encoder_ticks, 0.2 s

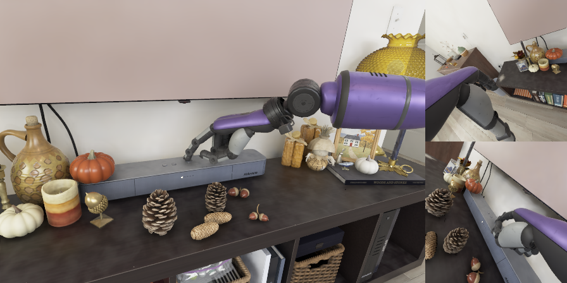R joints 1 49 2 95 39 -38 13, 738 -730 63, 22 -2 -97, 97 -9 22, 0, tips 58 137 165, 51 194 211, 9 71 112, -17 66 103, -38 66 95. L joints 88 17 -76 106 45 -98 80, 762 -4 405, 0 0 -100, -100 0 0, 168, tips 26 19 216, 37 -182 218, 7 -183 219, -22 -184 213, -49 -181 180. Torso joints 299. Camera 504 -58 424, 34 -87 -35, -92 -38 5
2060,2608,2072,3134,2496,1613,2197,0,58,137,165,51,194,211,9,71,112,-17,66,103,-38,66,95,3045,2247,1180,3258,2561,931,2956,168,26,19,216,37,-182,218,7,-183,219,-22,-184,213,-49,-181,180,299

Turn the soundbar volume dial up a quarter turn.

2077,2561,2075,3143,2406,1551,2257,0,57,136,166,51,192,212,9,71,112,-17,66,103,-38,66,96,3045,2246,1180,3256,2562,931,2955,168,26,19,216,37,-182,218,7,-183,219,-22,-184,213,-49,-181,180,298
